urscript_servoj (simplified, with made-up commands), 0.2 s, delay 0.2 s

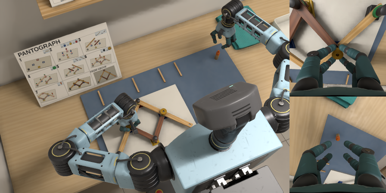R joints 75 50 -78 69 -99 87 -6, 559 -363 978, -1 0 -100, -91 -41 1, 28, tips 19 -22 131, 19 23 131, -19 23 131, -19 -23 131. L joints 66 57 -92 122 -113 78 160, 368 190 901, 0 0 -100, -5 100 0, 5, tips 18 10 131, 19 -11 131, -19 -13 131, -19 12 131. Torso joints 779. Base. Camera -139 309 2242, 41 -16 -90, -39 -92 -1
right: servoj([1.3068, 0.8791, -1.3643, 1.2027, -1.7247, 1.5193, -0.1069])
right: rq_move(190)
right: set_thumb([0.019, -0.022, 0.131])
right: set_index([0.019, 0.023, 0.131])
right: set_middle([-0.019, 0.023, 0.131])
right: set_ring([-0.019, -0.023, 0.131])
left: servoj([1.1529, 1.0011, -1.6133, 2.1230, -1.9759, 1.3595, 2.7943])
left: rq_move(243)
left: set_thumb([0.018, 0.010, 0.131])
left: set_index([0.019, -0.011, 0.131])
left: set_middle([-0.019, -0.013, 0.131])
left: set_ring([-0.019, 0.012, 0.131])
set_torso([0.779])
set_base([0.000, 0.000, 0.0000])

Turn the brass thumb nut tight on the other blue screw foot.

right: servoj([1.3050, 0.8785, -1.3648, 1.2016, -1.7251, 1.5169, -0.1072])
right: set_index([0.019, 0.022, 0.131])
right: set_ring([-0.019, -0.022, 0.131])
left: servoj([1.2192, 0.9967, -1.6884, 2.1197, -1.9576, 1.3280, 1.9697])
left: rq_move(255)
left: set_thumb([0.018, 0.004, 0.131])
left: set_index([0.019, -0.004, 0.131])
left: set_middle([-0.019, -0.006, 0.131])
left: set_ring([-0.019, 0.005, 0.131])
set_torso([0.780])
